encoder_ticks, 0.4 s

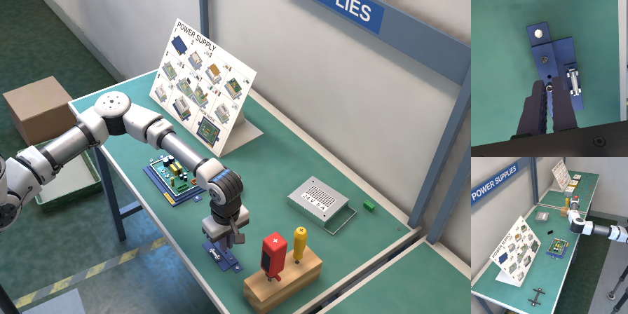R joints -24 97 95 98 83 84 11, 719 -215 47, 0 0 -100, -99 -11 0, 8. Torso joints 620. Base. Camera 374 -879 1094, 35 62 -70, 87 -49 0
1770,3156,3130,3162,2995,3005,2176,8,620,0,0,2048

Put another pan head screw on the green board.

1739,3177,3107,3185,2973,3021,2170,0,620,0,0,2048
